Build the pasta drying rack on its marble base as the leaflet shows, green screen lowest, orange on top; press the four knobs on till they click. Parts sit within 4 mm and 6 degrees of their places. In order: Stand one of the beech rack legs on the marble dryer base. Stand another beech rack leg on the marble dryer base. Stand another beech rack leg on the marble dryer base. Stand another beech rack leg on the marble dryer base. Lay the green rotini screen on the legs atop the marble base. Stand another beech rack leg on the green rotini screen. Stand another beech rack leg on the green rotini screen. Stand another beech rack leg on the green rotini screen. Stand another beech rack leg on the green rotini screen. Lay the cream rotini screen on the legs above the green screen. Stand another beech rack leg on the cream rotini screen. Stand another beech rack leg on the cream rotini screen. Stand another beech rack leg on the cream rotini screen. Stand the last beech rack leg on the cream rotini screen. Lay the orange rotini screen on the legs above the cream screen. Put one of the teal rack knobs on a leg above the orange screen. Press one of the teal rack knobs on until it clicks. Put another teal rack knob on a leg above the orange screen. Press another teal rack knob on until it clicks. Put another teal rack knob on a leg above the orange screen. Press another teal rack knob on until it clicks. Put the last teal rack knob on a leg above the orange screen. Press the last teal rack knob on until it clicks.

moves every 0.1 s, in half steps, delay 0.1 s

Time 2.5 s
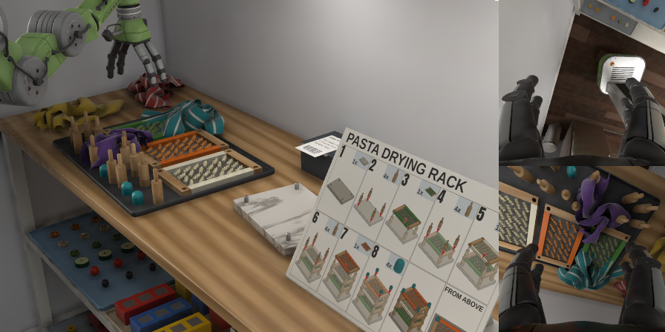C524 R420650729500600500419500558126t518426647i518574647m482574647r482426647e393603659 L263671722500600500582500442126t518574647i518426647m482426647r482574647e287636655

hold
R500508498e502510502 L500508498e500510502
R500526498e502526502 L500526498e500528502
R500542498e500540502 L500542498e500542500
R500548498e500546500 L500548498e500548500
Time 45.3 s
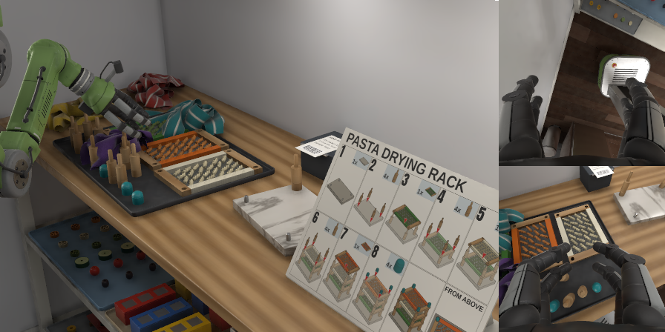C524 R420663679569571516522500403033t518476646i518525647m482525647r482475647e369656602 L263685722500600500582500442126t518574647i518426647m482426647r482574647e287650655

R417518523500500504500
R445526514
R474530506
R492522501
hold
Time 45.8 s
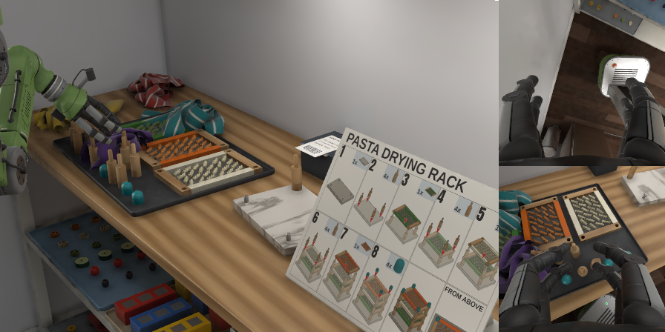C524 R410669682568571516522500403033t518476646i518525647m482525647r482475647e368657602 L263685722500600500582500442126t518574647i518426647m482426647r482574647e287650655

R500502498
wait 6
R502500498
hold
hold
hold
R500516498t500505500i500494500m500495500r500506500
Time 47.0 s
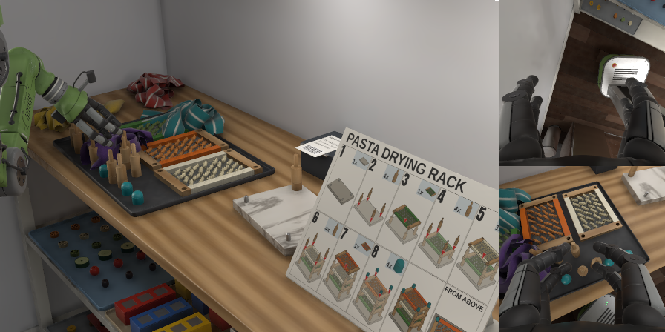C524 R410669682568572516522500403033t518476646i518525647m482525647r482475647e368657602 L263685722500600500582500442126t518574647i518426647m482426647r482574647e287650655

R500532498
R502540498t500505500i500494500m500495500r500506500
R500538498t500505500i500494500m500495500r500506500
R500528498t500505500i500494500m500495500r500506500
R500516498t500505500i500494500m500495500r500506500
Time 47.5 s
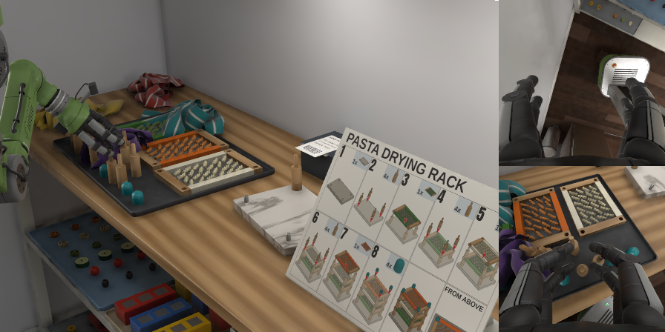C524 R410679682568572516522500403016t518484646i518516647m482517647r482484647e368661600 L263685722500600500582500442126t518574647i518426647m482426647r482574647e287650655

Rt500505500i500494500m500495500r500506500
Rt500505500i500494500m500495500r500506500
Rt500505500i500494500m500495500r500506500
Rt500505500i500494499m500497499r500502499
Rt500505500i500495499m500499499r500501499
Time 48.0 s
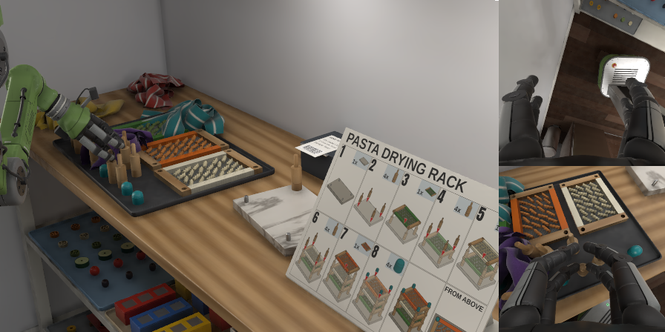C524 R410679682568572516522500403001t518491646i518508647m482513647r482490648e368661600 L263685722500600500582500442126t518574647i518426647m482426647r482574647e287650655

Rt500501500i500497499m500495499r500505498
R500500498t500503498i500492497m500490497r500511496
Rt500502498i500495497m500493497r500509497
Rm500493497r500508497
Rt500502499
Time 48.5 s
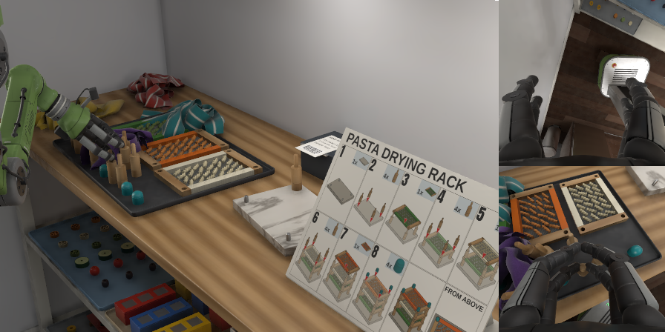C524 R410680682568572516522500403000t518493646i518506646m482512647r482491647e368661600 L263685722500600500582500442126t518574647i518426647m482426647r482574647e287650655

hold
R500496498
R500476498
R500454498
R502432498
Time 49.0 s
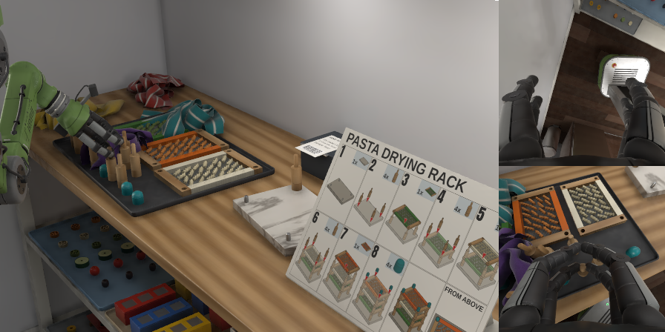C524 R410673682568572516523500403000t518493646i518506646m482512647r482491647e368659601 L263685722500600500582500442126t518574647i518426647m482426647r482574647e287650655

R508422499
R532426500
R558440498498502500500
R584466497
R598490498500502500500
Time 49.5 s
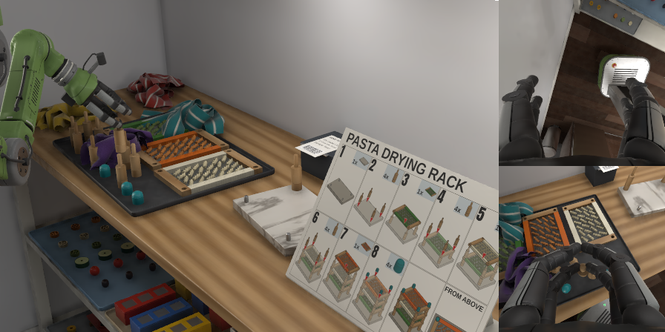C524 R422658682568572515522499402000t518493646i518506646m482512647r482491647e370653608 L263685722500600500582500442126t518574647i518426647m482426647r482574647e287650655

R604502499
R606506497
R604506489502502498500
R603506479
R598506466502502498500
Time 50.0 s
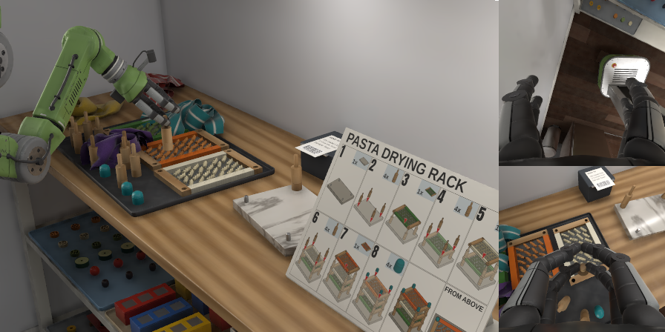C524 R451660680568572513520500402000t518493646i518506646m482512647r482491647e378655614 L263685722500600500582500442126t518574647i518426647m482426647r482574647e287650655

R593508452
R586508440502502500500
R578508431
R571508423500502498500
R565508418500504498500
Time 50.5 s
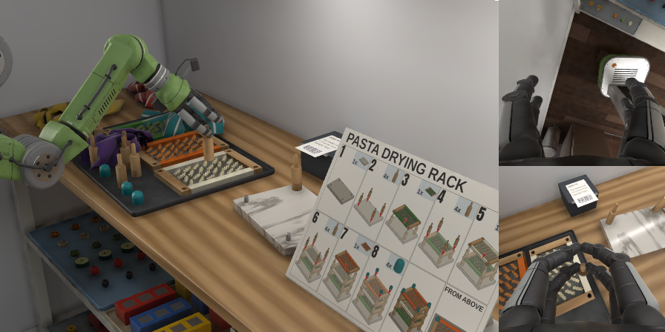C524 R474662664568572513518500402000t518493646i518506646m482512647r482491647e384657611 L263685722500600500582500442126t518574647i518426647m482426647r482574647e287650655

R556508412
R552508408
R548508407500504498500
R546508405
R546508405
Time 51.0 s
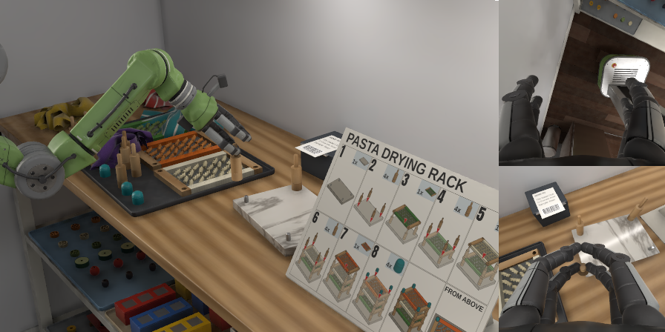C524 R490665637569572511516500401000t518493646i518506646m482512647r482491647e386659605 L263685722500600500582500442126t518574647i518426647m482426647r482574647e287650655

R546508405500502500500
R546508405500504500500
R546506405
R546506405498504498500
R544506407
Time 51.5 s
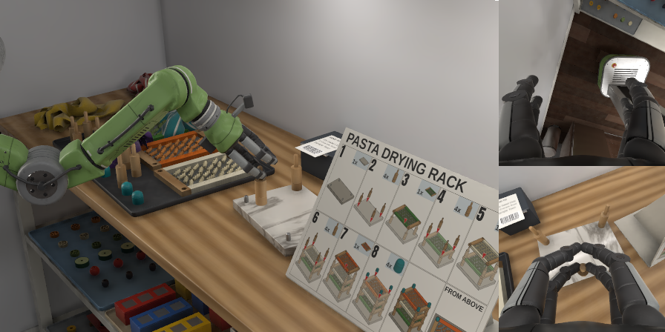C524 R502667614569572510514500401000t518493646i518506646m482512647r482491647e392658599 L263685722500600500582500442126t518574647i518426647m482426647r482574647e287650655

R542508411500502500500
R539506419500504500500
R530504436
R519500457
R509500477
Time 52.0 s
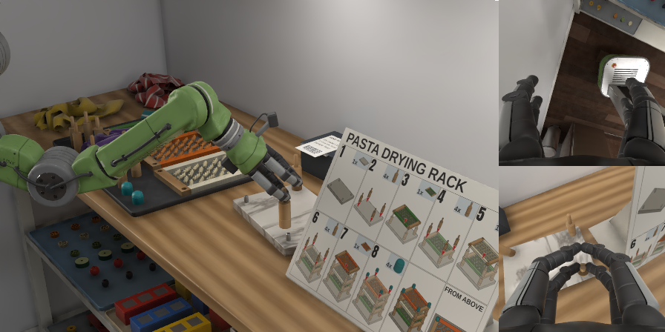C524 R512669595568572508512500401000t518493646i518506646m482512647r482491647e400657594 L263685722500600500582500442126t518574647i518426647m482426647r482574647e287650655

hold
hold
hold
hold
R498498498
hold
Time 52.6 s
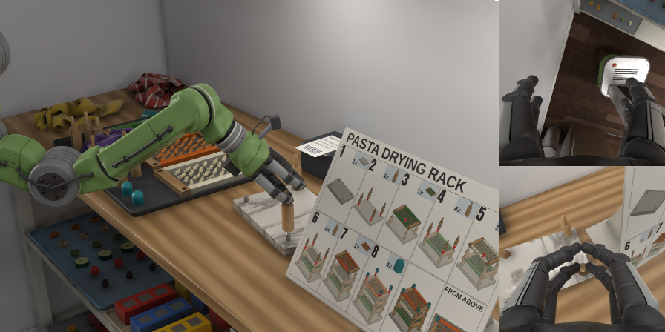C524 R513669594569572508512500401000t518493646i518506646m482512647r482491647e400657594 L263685722500600500582500442126t518574647i518426647m482426647r482574647e287650655

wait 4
R496498500
hold
R498496500
R498496500
hold
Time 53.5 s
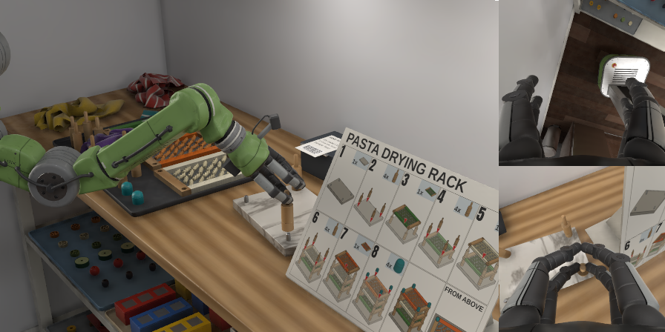C524 R512668594569572508512500401000t518493646i518506646m482512647r482491647e400657594 L263685722500600500582500442126t518574647i518426647m482426647r482574647e287650655

hold
R500502502
R500506502
R500508502
R498510500
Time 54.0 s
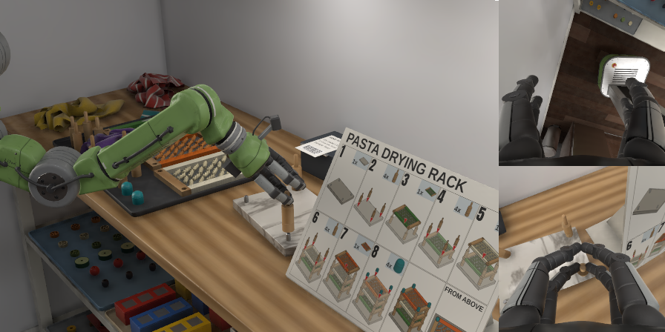C524 R513670595569572508512500401000t518493646i518506646m482512647r482491647e400657594 L263685722500600500582500442126t518574647i518426647m482426647r482574647e287650655

R498514498
R498518498
R498518500t500501499
R498516500
R498510500i500497499
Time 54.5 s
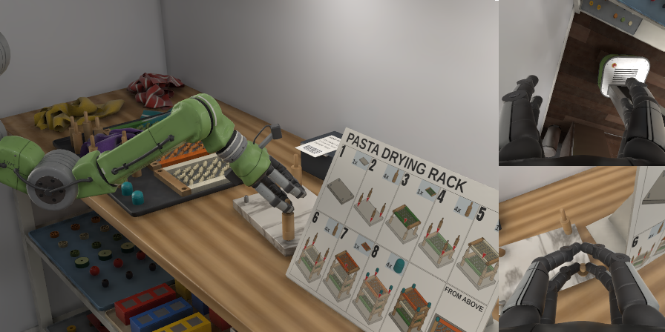C524 R513675595569572508512500401000t518492646i518505646m482512647r482491647e399659594 L263685722500600500582500442126t518574647i518426647m482426647r482574647e287650655

Rt500502499i500497499
R498500498i500496499
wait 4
R500502500
hold
hold
